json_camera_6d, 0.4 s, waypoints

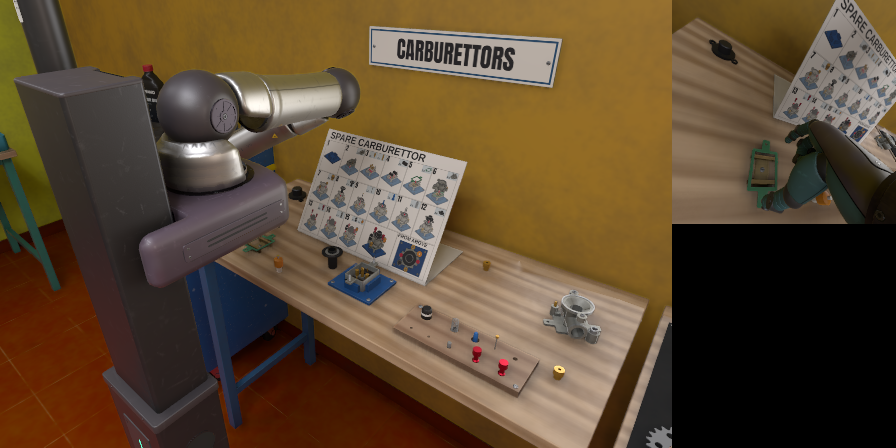R -202 11 1218, 2 87 49, 89 -24 38, 58, tips 15 -3 124, 15 96 125, 7 43 74, -10 41 66, -21 39 59. Base. Camera 657, -2 -87 -48
{"arm": {"position": [-0.202, 0.011, 1.218], "rotation": [-0.448, -0.429, 0.785, 0.894, -0.236, 0.381], "gripper": 0.058, "thumb": [0.015, -0.003, 0.124], "index": [0.015, 0.096, 0.125], "middle": [0.007, 0.043, 0.074], "ring": [-0.010, 0.041, 0.066], "little": [-0.021, 0.039, 0.059]}, "base": [0.000, 0.000, 0.000]}

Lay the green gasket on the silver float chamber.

{"arm": {"position": [-0.207, 0.047, 1.244], "rotation": [-0.481, -0.414, 0.773, 0.877, -0.249, 0.412], "gripper": 0.058, "thumb": [0.015, -0.003, 0.124], "index": [0.015, 0.096, 0.125], "middle": [0.007, 0.043, 0.074], "ring": [-0.010, 0.041, 0.066], "little": [-0.021, 0.039, 0.059]}, "base": [0.000, 0.000, 0.000]}
